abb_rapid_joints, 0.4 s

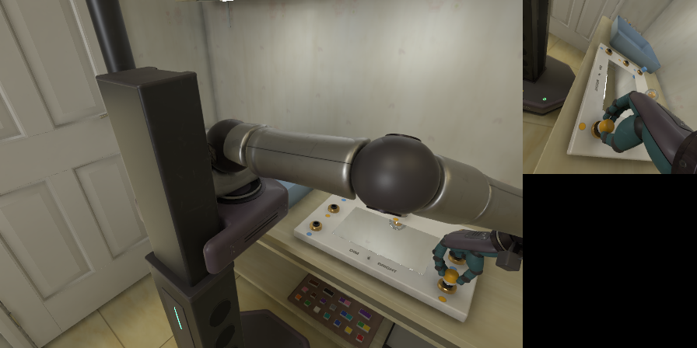R joints 96 80 57 63 149 -85 57, 281 -443 77, 0 1 -100, 29 96 1, 19, tips 13 28 124, 24 61 125, 7 62 125, -10 43 56, -22 42 51. Torso joints 707. Base. Camera -309 -426 606, 64 59 -49, 65 -75 -5
MoveAbsJ [96.4,80.0,57.3,63.4,148.9,-85.1,56.9], vmax, fine, tool0;
g_MoveTo 18.6;
Set_thumb [13.5,27.6,124.2];
Set_index [23.7,60.6,124.8];
Set_middle [6.5,61.8,125.4];
Set_ring [-9.8,43.1,55.7];
Set_little [-22.1,41.8,50.9];
Set_torso [707.4];
Set_base [0.0,0.0,0.0];

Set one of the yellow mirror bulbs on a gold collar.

MoveAbsJ [90.2,80.9,56.6,58.4,141.8,-95.3,40.0], vmax, fine, tool0;
g_MoveTo 34.3;
Set_thumb [13.8,20.2,124.3];
Set_index [23.8,69.7,124.7];
Set_middle [6.8,70.8,125.5];
Set_ring [-9.8,41.6,58.2];
Set_little [-21.6,40.8,52.9];
Set_base [0.1,-0.1,0.0];
